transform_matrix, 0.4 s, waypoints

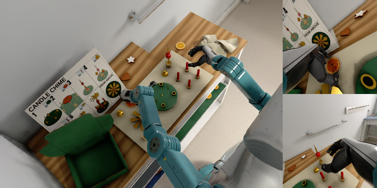R 525 -222 1046, 62 45 -64, 59 -81 0, 44, tips 15 17 124, 24 76 125, 6 76 125. L 653 80 872, 0 0 -100, -94 -35 0, 41, tips 15 -8 117, 15 -85 117, 6 -43 74. Base. Camera 117 328 2027, 40 -24 -88, -69 -72 -12
right matrix: 0.516 0.590 0.621 0.525 0.379 -0.807 0.453 -0.222 0.768 0.001 -0.640 1.046; gripper: 0.044; thumb: 0.015 0.017 0.124; index: 0.024 0.076 0.125; middle: 0.006 0.076 0.125
left matrix: 0.350 -0.937 -0.001 0.653 -0.937 -0.350 0.000 0.080 0.000 0.001 -1.000 0.872; gripper: 0.041; thumb: 0.015 -0.008 0.117; index: 0.015 -0.085 0.117; middle: 0.006 -0.043 0.074
base: 0.000 0.000 0.000

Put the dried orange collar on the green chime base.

right matrix: 0.517 0.590 0.620 0.525 0.379 -0.807 0.453 -0.222 0.768 0.001 -0.641 1.045; gripper: 0.045
left matrix: 0.350 -0.937 -0.002 0.652 -0.937 -0.350 0.000 0.080 -0.001 0.002 -1.000 0.866; thumb: 0.016 -0.008 0.117
